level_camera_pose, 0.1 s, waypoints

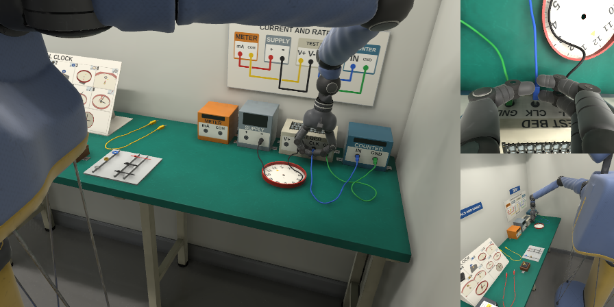R 315 618 1162, -6 100 4, -95 -6 29, 3, tips 0 -16 158, 15 8 159, -15 12 160. Base. Camera 660, 2 47 88, 100 -4 0
R579654541494600504405494529003t500500500i500500500m500500500 B500500500

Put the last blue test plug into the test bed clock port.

R579654542495600505404494529000t500519486i500485491m500482489
